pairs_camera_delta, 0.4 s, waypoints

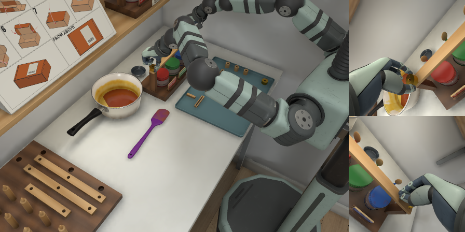R 45 -348 1395, -3 65 76, -85 -41 31, 0, tips 13 37 104, 20 41 105, 6 40 104, -8 36 47. L -85 -192 1251, -4 66 75, 86 40 -31, 11, tips 6 -22 105, 19 -54 105, 6 -37 59, -8 -35 52. Base. Camera 971, 3 -65 -76

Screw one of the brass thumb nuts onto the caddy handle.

R: position x=+1 y=+5 z=+5 rotation rx=-0.3 ry=+0.4 rz=-0.4 thumb thumb_x=+1 thumb_y=+12 thumb_z=-5 index index_x=-2 index_y=-6 index_z=-2 middle middle_x=-2 middle_y=-5 middle_z=-3 ring ring_x=+0 ring_y=-1 ring_z=+0 | L: position x=-1 y=+0 z=+1 rotation rx=+0.0 ry=+0.1 rz=+0.0 grip=-11 thumb thumb_x=-8 thumb_y=-5 thumb_z=+0 index index_x=+7 index_y=+4 index_z=+0 middle middle_x=+0 middle_y=+0 middle_z=+0 ring ring_x=+0 ring_y=+0 ring_z=+0 | base forward=+0 left=+0 turn_left=+0.0
